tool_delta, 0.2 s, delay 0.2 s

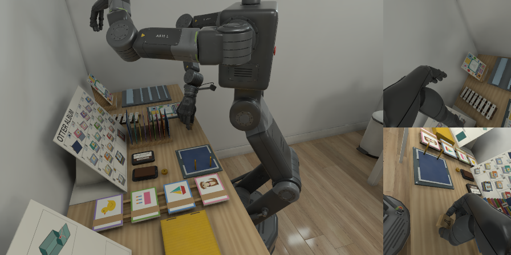R -35 579 919, 1 100 1, -39 1 -92, 11, tips 15 29 124, 15 66 125, 6 45 63, -10 43 56, -22 42 51. L -348 152 1036, 0 100 5, 93 2 -36, 96, tips 15 12 123, 21 -106 124, 4 -106 125, -13 -107 122, -28 -104 102. Base. Camera 1419, -3 54 84, 100 5 0

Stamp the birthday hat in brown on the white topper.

R503501519500500500489t503528489i505472489m500499501r500500500l501499500 L501500500500500500500 B500500500
